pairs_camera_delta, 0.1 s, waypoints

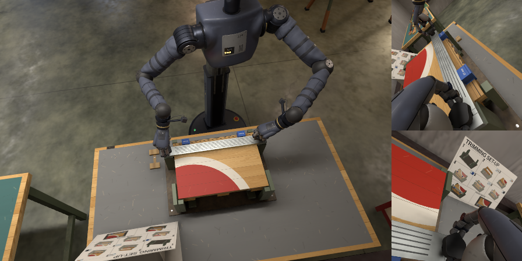R -145 98 1251, 5 51 86, -17 85 -49, 35, tips 12 22 124, 25 70 126, 8 72 125, -10 42 57, -22 41 51. L 344 29 1263, 5 51 86, 99 -12 1, 36, tips 16 -21 124, 24 -73 125, 6 -72 125, -10 -40 59, -21 -40 53. Base. Camera 1339, -5 -51 -86

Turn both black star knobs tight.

R: position x=-2 y=+0 z=+0 rotation rx=+0.2 ry=-0.4 rz=+0.1 grip=-15 thumb thumb_x=+14 thumb_y=+35 thumb_z=-13 index index_x=-4 index_y=-18 index_z=-6 middle middle_x=-2 middle_y=-18 middle_z=-7 ring ring_x=+1 ring_y=-1 ring_z=+0 little little_x=+0 little_y=+1 little_z=-1 | L: position x=-1 y=-1 z=+0 rotation rx=+1.7 ry=+18.7 rz=+31.7 grip=-15 thumb thumb_x=+0 thumb_y=-13 thumb_z=-2 index index_x=-1 index_y=+6 index_z=-1 middle middle_x=+0 middle_y=+6 middle_z=-1 ring ring_x=+0 ring_y=-2 ring_z=-3 little little_x=+0 little_y=-1 little_z=-1 | base forward=+0 left=+0 turn_left=+0.1
